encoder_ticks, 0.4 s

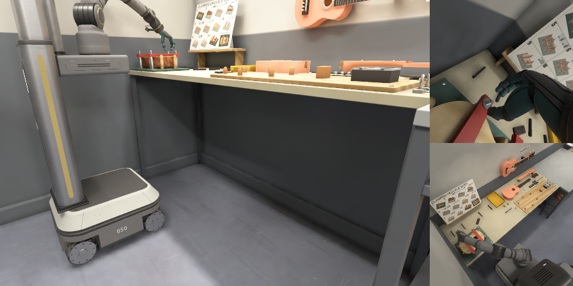R joints -52 45 -29 75 -9 32 42, 587 275 931, 5 -6 -100, 100 0 5, 32, tips 13 17 105, 21 61 106, 6 61 105. Torso joints 526. Base. Camera -275 -1275 877, 59 74 -32, 78 -63 -1
1458,2559,1721,2896,1942,2417,2527,32,13,17,105,21,61,106,6,61,105,526,0,0,2048

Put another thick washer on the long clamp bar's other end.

1461,2544,1724,2885,1942,2439,2516,32,13,17,105,21,61,106,6,62,105,526,0,0,2048
